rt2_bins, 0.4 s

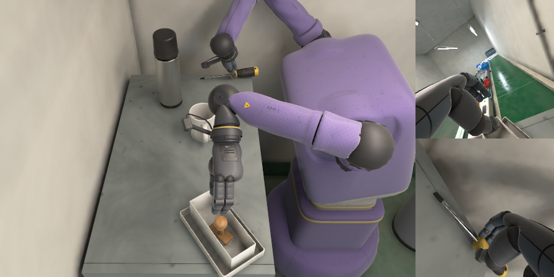R 457 -163 27, -38 2 -93, 4 -100 -4, 19, tips 16 24 105, 26 58 106, 7 58 106. L 524 485 192, 11 34 -93, 20 -93 -31, 42, tips 17 -11 106, 26 -69 107, 7 -69 107. Camera 538 890 814, 1 -68 -74, -100 -1 0

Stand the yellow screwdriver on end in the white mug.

0 134 141 163 139 115 141 243 128 128 128 128 128 128 128 128 128 128 128 128 128 128 128 126 128 128 128 128 128 128 128 128 128
